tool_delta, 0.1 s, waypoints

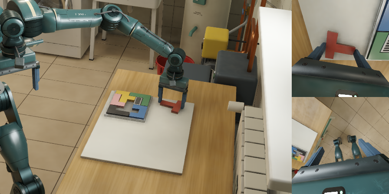R -321 745 1220, 0 100 0, -80 0 -60, 110. L 186 1052 1706, 0 100 -1, -93 0 38, 88. Base. Camera 1083, 4 52 85, 100 -8 0

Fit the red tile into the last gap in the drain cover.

L500500495500500500491 B500500500
